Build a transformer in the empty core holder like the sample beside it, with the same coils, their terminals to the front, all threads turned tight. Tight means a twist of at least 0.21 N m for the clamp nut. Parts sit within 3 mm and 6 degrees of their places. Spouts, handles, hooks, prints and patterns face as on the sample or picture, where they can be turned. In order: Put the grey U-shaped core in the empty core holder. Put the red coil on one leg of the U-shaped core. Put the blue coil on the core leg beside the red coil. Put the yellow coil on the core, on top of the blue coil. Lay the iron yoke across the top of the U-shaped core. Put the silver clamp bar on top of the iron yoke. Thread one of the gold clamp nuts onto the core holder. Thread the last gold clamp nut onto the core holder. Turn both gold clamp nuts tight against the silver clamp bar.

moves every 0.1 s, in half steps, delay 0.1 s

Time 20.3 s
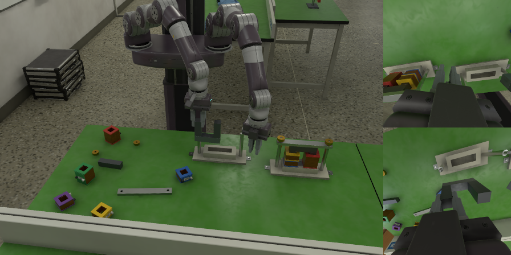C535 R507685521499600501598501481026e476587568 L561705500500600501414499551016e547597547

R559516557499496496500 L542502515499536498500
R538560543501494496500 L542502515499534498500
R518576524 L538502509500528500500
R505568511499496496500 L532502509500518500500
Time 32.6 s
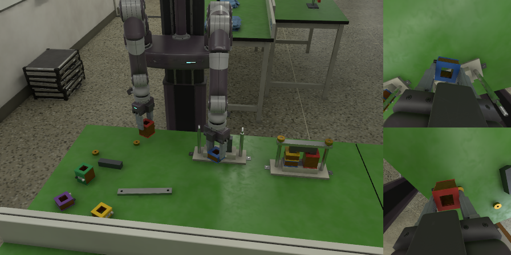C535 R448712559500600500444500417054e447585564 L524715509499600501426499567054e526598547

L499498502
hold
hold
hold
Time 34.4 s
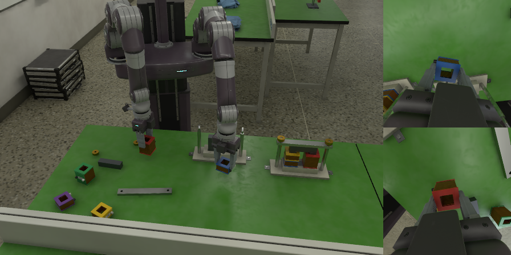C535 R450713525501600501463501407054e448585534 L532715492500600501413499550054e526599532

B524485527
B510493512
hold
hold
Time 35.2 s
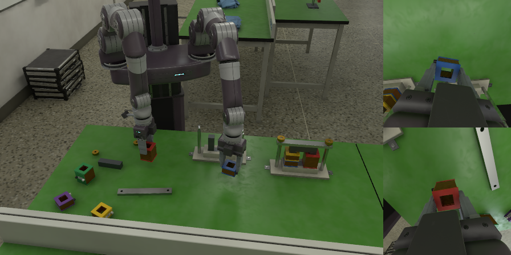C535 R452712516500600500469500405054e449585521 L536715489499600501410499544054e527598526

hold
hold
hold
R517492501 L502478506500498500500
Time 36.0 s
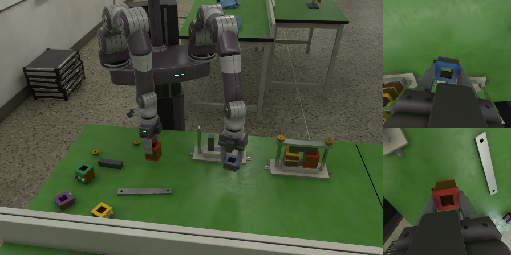C535 R459710515500600500470500405054e453584523 L537708490499600500408499540054e528593527

R525490501499498498500 L513478517500490500500
R525490501 L513476517500490500500
R525488501500498500500 L513476517502488499500
R547482503500496500500 L527474534502482499500
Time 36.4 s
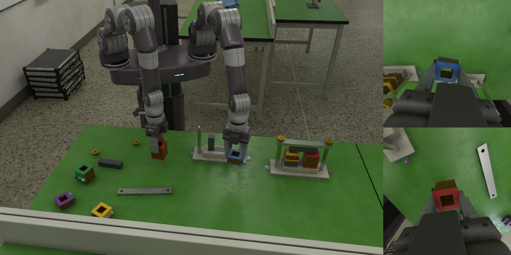C535 R465709515500600500471500404054e457583525 L541704494499600500405499532054e530588530

R576474504 L548468555499472498500
R595470505499494498500 L565470570500464500500
R602466507499494498500 L570476575500462500500
R599466510499494498500 L569484575502464499500
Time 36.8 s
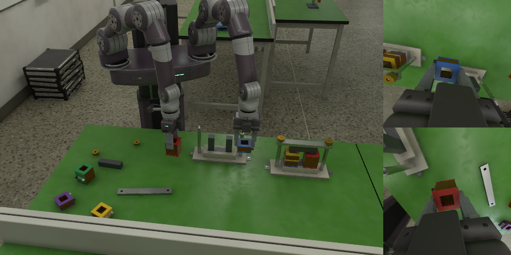C535 R482704515500600500474500403054e465581531 L552698505499600500401499510054e536581537

R598466512499494498500 L569488575501464498500
R595468517501494498500 L569494575501462498500
R596466519499494498500 L567496576502462499500
R595466524499494498500 L569496577502462499500
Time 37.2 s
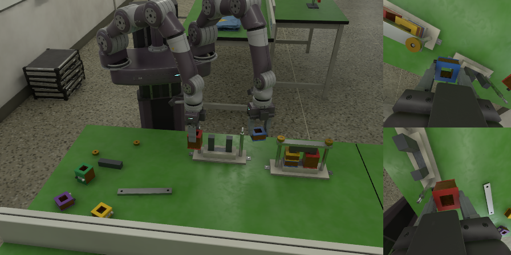C535 R503698518499600501478500402054e473581539 L567697522499600500402499482054e547577546

R595466530499494498500 L569498577501462498500
R591470533499494498500 L569502575501464498500
R588474534499494498500 L567506576501464498500
R575484536501494498500 L563510571501466498500
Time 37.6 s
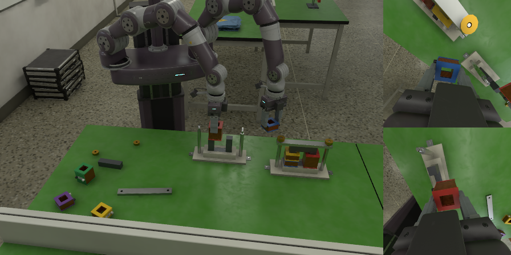C535 R524692524499600500483500401054e481584546 L583697538500600500410500456054e557576556

R560494534 L554514561502472499500
R543504525499498498500 L540518544500480500500
R520514513 L525522528499490498500
R506514505 L511518516501496498500
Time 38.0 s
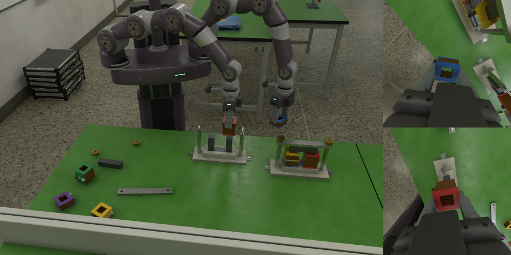C535 R537692530499600500486500401054e487590551 L593701549499600500420500440054e566580564

R498510501
R496504501
R496502501
R497500503
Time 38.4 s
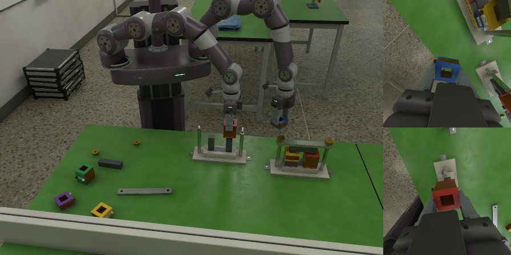C535 R537695530500600500486500401054e488593551 L594703550500600501421501439054e568582565

hold
hold
hold
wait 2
R496494501 L494496502
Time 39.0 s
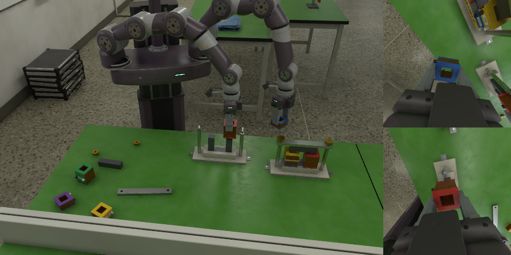C535 R537696530500600500486500401054e488593551 L594703550500600501421501439054e568582565

hold
hold
R496496501
R496498499
R494502495501500502500
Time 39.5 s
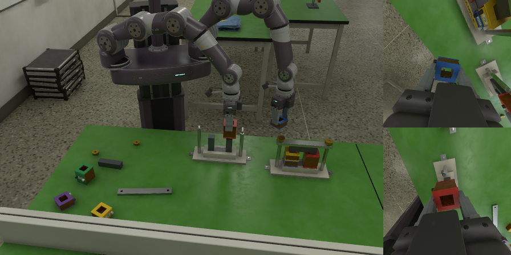C535 R537696530500600500486500401054e488593551 L594703550500600501421501439054e567582565

R497504497
R498504499
R498502501
R497502503
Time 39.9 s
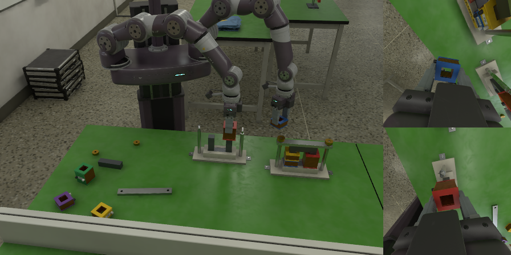C535 R537697529499600500486500401054e488595551 L594703550500600501421501439054e567582565

R497502503
R496506501
R496512501
R497520503
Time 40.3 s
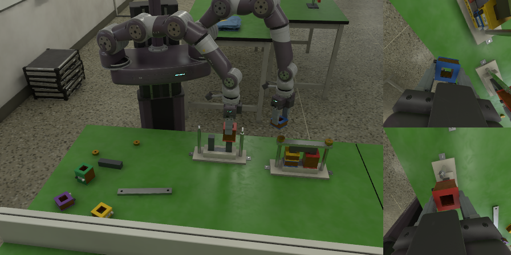C535 R536699529499600500486500401054e488596550 L594703550500600501421501439054e567582565

R497530503
R497540503
R496544501
R496542501
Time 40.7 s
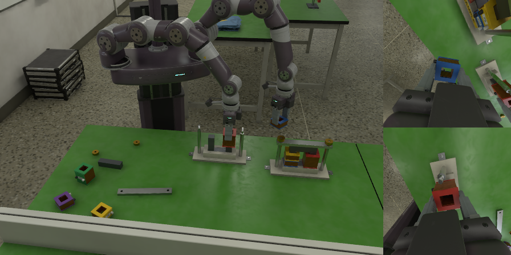C535 R536708529499600500486500401054e490602550 L594703550500600501421501439054e567582565

R496534501
R497522503
R497510503
R497504503
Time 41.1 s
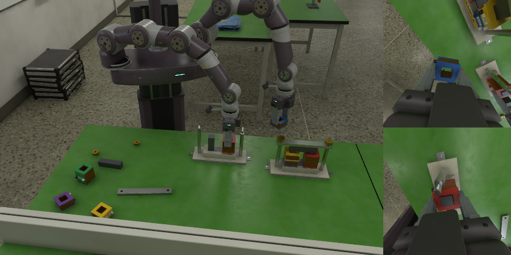C535 R536715529499600500486500401054e491609549 L594703550500600501421501439054e567582565

hold
hold
R496498501500500500513
hold
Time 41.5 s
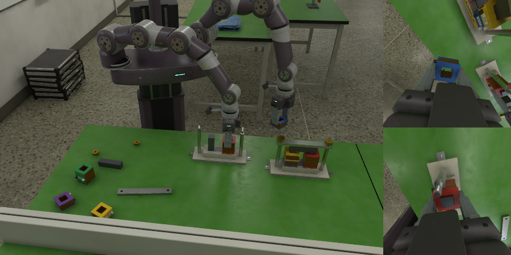C535 R536716529499600500486500401057e491610549 L594703550500600501421501439054e567582565

hold
hold
R499496502 L496494501
R499478502 L483484499500498500500
R493458498 L463472494500494500500
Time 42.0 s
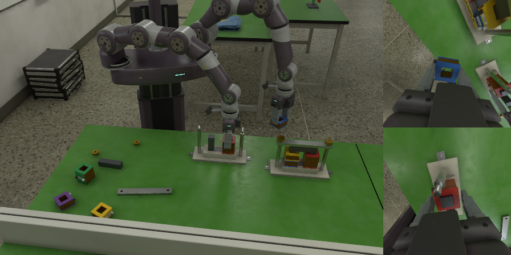C535 R536715530499600501486500401067e491610549 L593703550500600501421501439054e567582565

R473444485499508498500 L437464485500484500500
R449440469500516500500 L413462480498476501500
R434454459500526500500 L399462478498472501500
R425476453500534500500 L397466477501470502500
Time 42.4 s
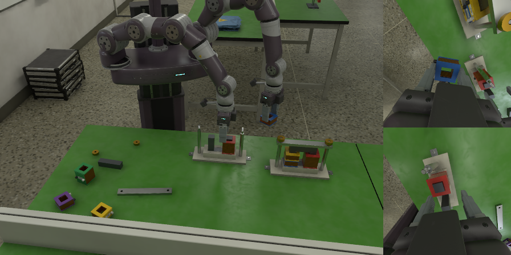C535 R530704525500600500477500403067e487598547 L579696547501600501430501429054e559574562

R422490450501538502500 L395468477501468502500
R422496450501538502500 L395470477499470502500
R422498450498538501500 L391472478499470502500
R423500452498536501500 L393474478499470502500
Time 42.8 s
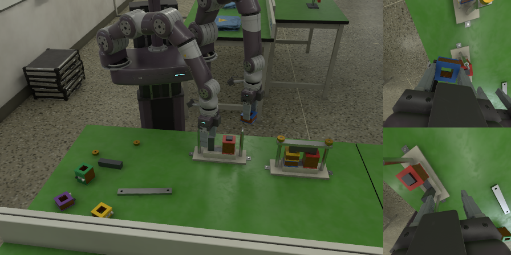C535 R513702514500600501451501413067e479590539 L556689541501600501448501414054e544566559

R421504453501536502500 L391480476499468502500
R422504450501538502500 L389490477499468502500
R422506450498538501500 L393508478499470502500
R422508450498536501515 L404526479499472502500
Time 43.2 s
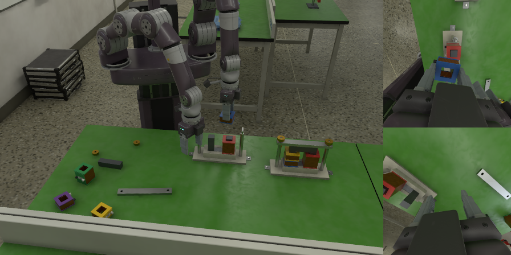C535 R496703503499600501428500430067e471588531 L534687536501600501470501405054e528562555

R423508452498536501500 L428542484501476502500
R423508452498536501500 L455552490501482502500
R425510452499536502500 L479546498498490501500
R425512452501538502500 L492534500
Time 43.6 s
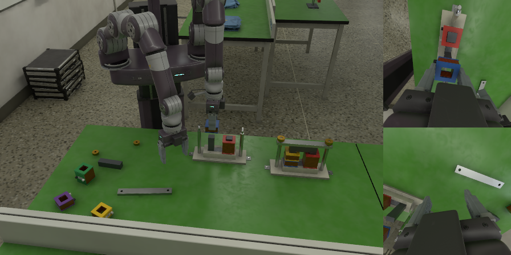C535 R480705492500600501412500453082e461588523 L521697533500600502485502401054e519569546

R423510452498538501500e472510477 L499520502e499524496
R423510452498536501500e454512464 L499512502e499516502
R423512452500536500500 Le501510502
R423512452500536500500 L498502501
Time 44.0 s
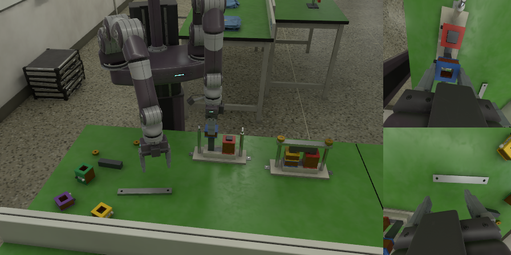C535 R463708481500600501402500480082e450591515 L520701533500600501486501401054e518574544

R423514452498536501500
R424512450498538501500
R425514453499538502500
R425514453499536502500
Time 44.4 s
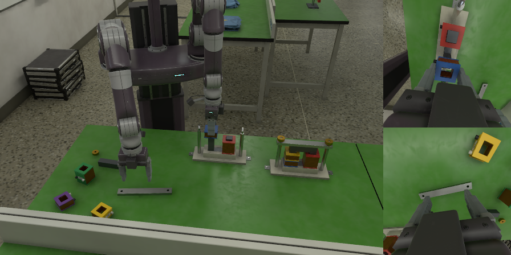C535 R447711470500600501400500508082e438596508 L520702533500600501486501401054e518575544

R425516453498536501500
R425518452498536501500
R427520453498536501500
R428522455498536501500
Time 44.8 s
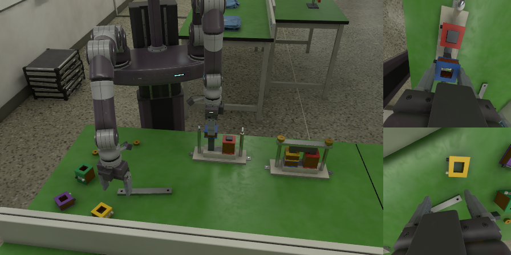C535 R430716459500600501406499535082e428603504 L520702533500600501486501401054e518575544

R437522458498528501500
R448522467499518502500
R465522479
R482518489498502501500
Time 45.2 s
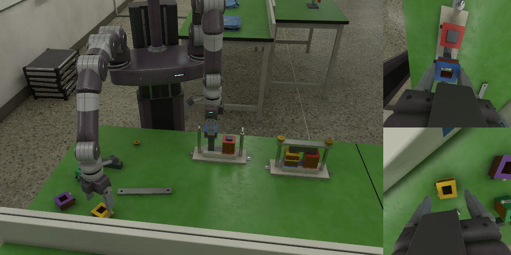C535 R417721450499600501415499552082e419615501 L520702533500600501486501401054e518575544

R493512496
R499506498
hold
R501500502
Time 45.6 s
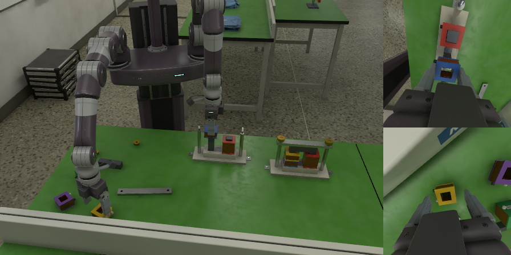C535 R415724449499600501415499553082e417620501 L520702533500600501486501401054e518575544

hold
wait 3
R503496503 L503498503
R505496503 L503500503
R503498503
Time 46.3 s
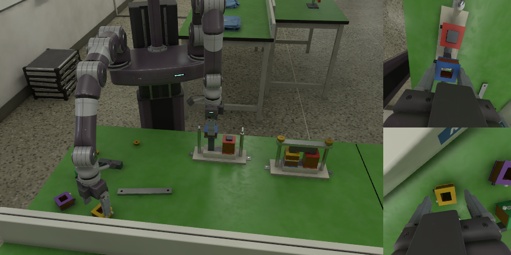C535 R416724449499600500415499552082e417620501 L520702533500600501486501401054e518575544

hold
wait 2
L501500502
L501504504
L501504504501500502500
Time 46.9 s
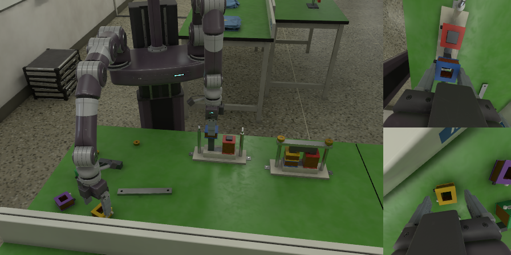C535 R416724449499600500415499552082e417620501 L520702533500600501486501401054e519576544

L501504502
L500506500
L501508502
L501514502
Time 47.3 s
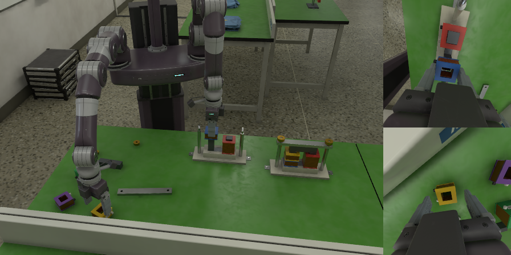C535 R416724449499600500415499552082e417620501 L520704533500600501486501401054e519577543

L499520504
L499532504
R501500504 L501542502
R506514505 L501546502
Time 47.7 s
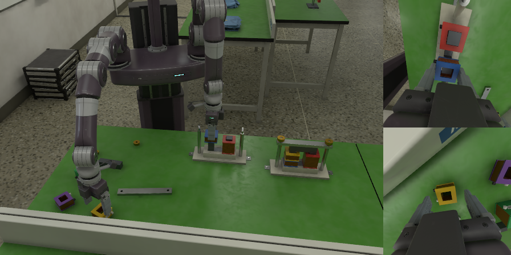C535 R416724449499600500415499552082e417620501 L520709533499600501486501401054e519583542

R510526505 L501544502
R507528504 L501534502
R502524506 L501522502
R499514504499502498500 L501512502
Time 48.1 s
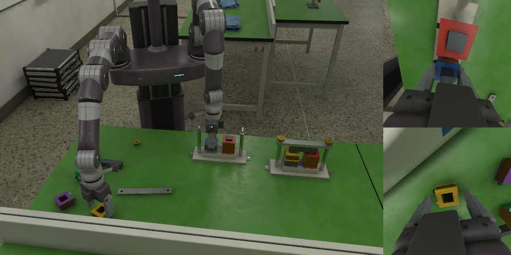C535 R417729450499600501415499552082e418625501 L520719533499600501486501401054e519593542

R499504502 L499506502
R500500500500500500500
R501498502
hold
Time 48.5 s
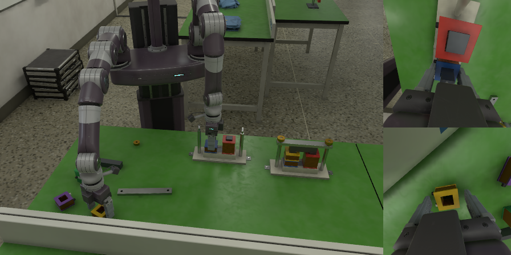C535 R417731450500600501415499553082e418627501 L520722533500600501486501401054e519595542

R501496502500500500461
R501498502
hold
hold
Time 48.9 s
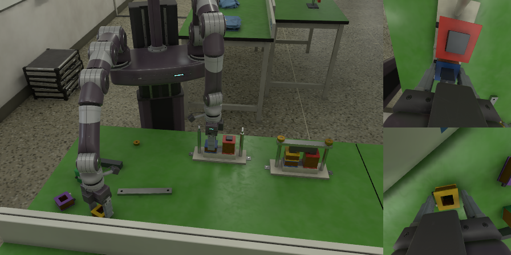C535 R417731450500600501415499553054e418627501 L520722533499600501486501401054e519595542

hold
hold
L501500502500500500513
hold
hold
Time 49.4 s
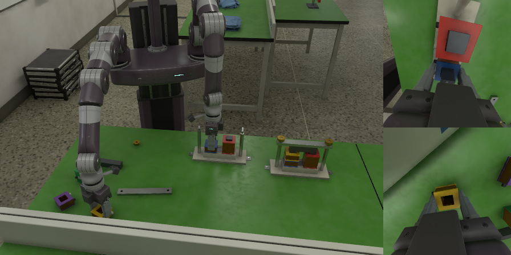C535 R417731450500600501415499553054e418627501 L520722533500600501486501401067e519595542

hold
R504488505 L501488502
R507470508 L501468502
R522454518500492500500 L512448498
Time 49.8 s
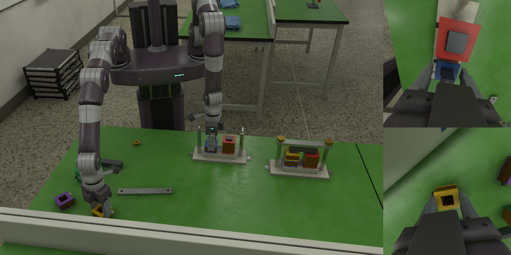C535 R418730450500600501415499553054e418626501 L520720533500600501486501401067e519594542

R544446537500482500500e511466501 L531434493e522440510
R560444547500472500500e518480520 L559436487500502500500e538448522
R564446554500466500500 L587458482502504499500
R567452555500464500500 L603480482502504499500
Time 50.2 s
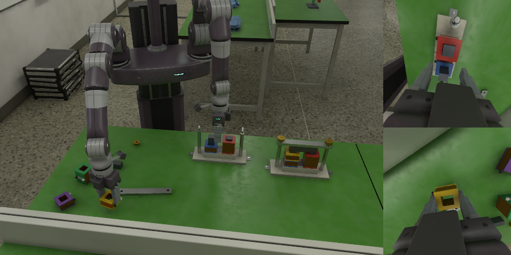C535 R427719457500600501408500539054e423615505 L529707530499600501485501401067e524582545

R566456553500464500500 L608494484500504500500
R566458551502462499500 L608504491499504498500
R566458553502462499500 L608510499501504498500
R564460554502464499500 L607514510501504498500
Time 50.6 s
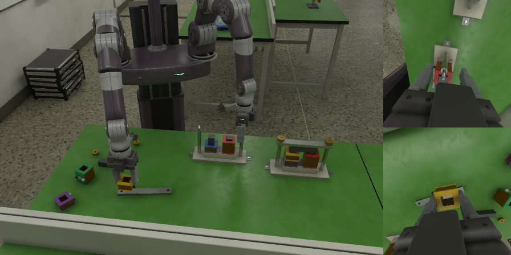C535 R441710468499600500401499512054e432601512 L552707527499600501482501402067e539583547

R564460554502464499500 L606516518499504498500
R566460553502462499500 L595516526499504498500
R566460553502462499500 L581514528499504498500
R564464554502462499500 L562512527501504498500
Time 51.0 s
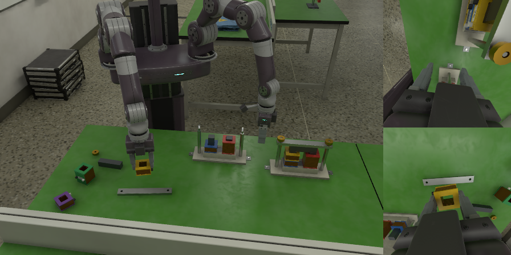C535 R456702480499600500401499484054e440591519 L574710531498600501479501402067e553588551

R564464552502462499500 L544508522
R564462552502462499500 L526504517
R564464554500464500500
R564466554499464498500 L499498504499500498500
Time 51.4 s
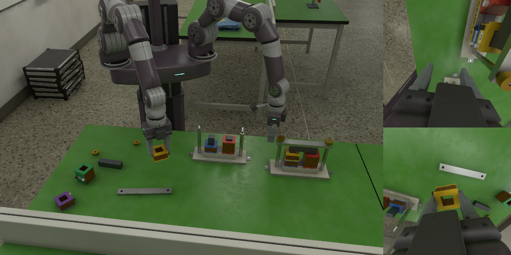C535 R470694491499600501410499457054e448583527 L583712535499600502477501403067e559592555

R564466554501462498500
R567466555502462499500
R569468555502462499500 L498498501
R569472555502462499500
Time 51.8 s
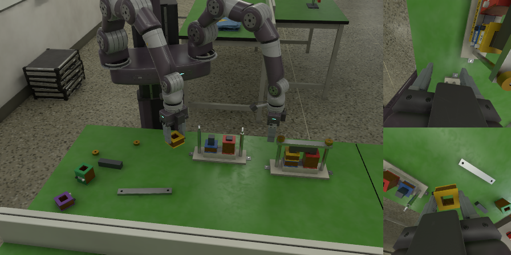C535 R485687503499600500425499434054e455578536 L582712535500600501477501403067e559591555

R569474555500464500500
R569478557500464500500
R569484557501462498500
R569492557501462498500
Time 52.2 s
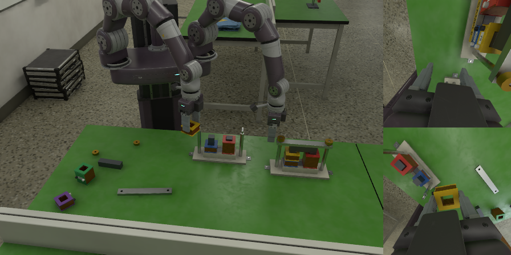C535 R500683514498600500446499416054e462576544 L583712535500600501477501403067e559592555

R570500558502462499500
R567516555500464500500
R559536551499464498500
R546550541501468498500
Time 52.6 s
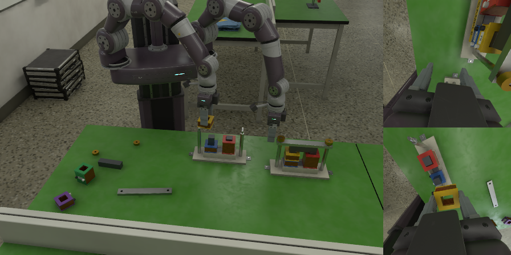C535 R515685526498600500471500404054e471579550 L583712535500600501477501403067e559591555

R529556527501478498500
R515554514499488498500
R506542505499494498500
R501526502
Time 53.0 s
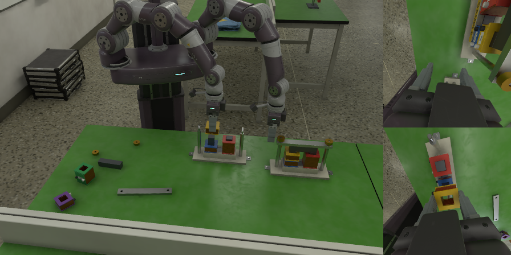C535 R520697531499600500485500401054e478588552 L583712535500600501477501403067e559591555

R497516503
R499508502
R499504502
hold
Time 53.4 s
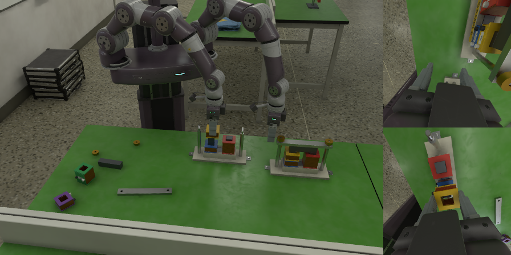C535 R521701531499600500485500401054e479592551 L583712535500600501477501403067e559591555

hold
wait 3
R496498501 L494496502
R494498500
L496498501
